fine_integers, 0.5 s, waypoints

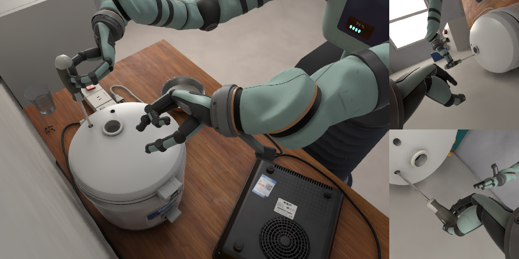R 741 -270 395, 100 2 -9, -2 100 -2, 23, tips 13 20 104, 20 56 106, 4 56 105. L 723 -47 427, 85 -25 -47, 28 96 0, 15, tips 13 -20 104, 13 -59 105, 5 -37 62. Camera 834 185 778, -39 -45 -80, -76 65 1
74095,-26969,39453,-317,16577,-50,2323,1280,1995,10436,1993,5590,10555,439,5565,10533,72262,-4655,42726,2934,20410,-1769,1536,1285,-1991,10438,1259,-5895,10504,505,-3678,6249

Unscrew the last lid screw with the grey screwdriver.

74195,-27196,39243,-2250,16452,1701,847,1631,3763,9945,1893,4622,10254,443,4887,10287,72347,-4653,42678,2912,20391,-1783,1511,1296,-1987,10440,1307,-5998,10529,493,-3620,6203
